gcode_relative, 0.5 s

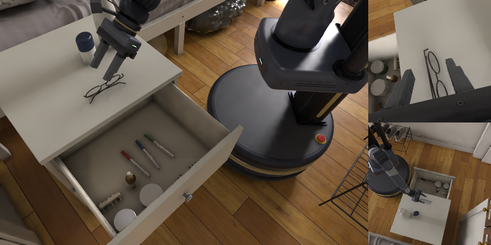R 645 209 314, 50 49 -71, 70 -72 0, 52. Camera 450 679 784, -5 -56 -83, -100 -1 7

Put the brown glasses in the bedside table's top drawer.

G91 G1 X2.7 Y4.8 Z-55.6 A-0.4 B1.2 C1.4 S51.8
